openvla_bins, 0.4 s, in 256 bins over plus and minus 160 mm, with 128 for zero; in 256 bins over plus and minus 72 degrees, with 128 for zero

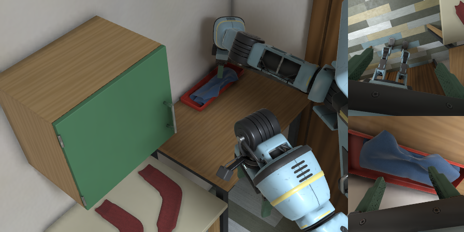R 199 -200 1855, -1 67 74, -19 72 -66, 76. L 185 177 1028, 9 72 69, -34 -63 70, 110. Base. Camera 1266, -8 -72 -69

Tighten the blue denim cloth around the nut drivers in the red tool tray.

120 134 131 132 158 165 194 128 128 128 128 128 128 255 128 128 128
